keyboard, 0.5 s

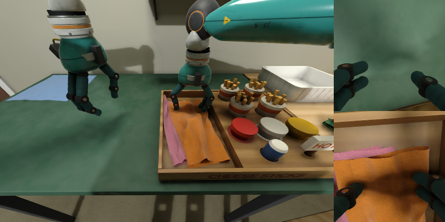R 79 248 318, 1 100 0, 100 -1 0, 71, tips 0 -45 145, 12 40 146, -12 45 146. L -166 180 256, 0 100 0, 35 0 94, 58, tips 0 38 145, 12 -37 146, -12 -37 147. Base. Head 0 40. Camera 273, 0 64 76, 100 0 0

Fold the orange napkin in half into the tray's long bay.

R> r24 x34 thumb 0 9 -1 index 0 -6 -1 middle 0 -9 0
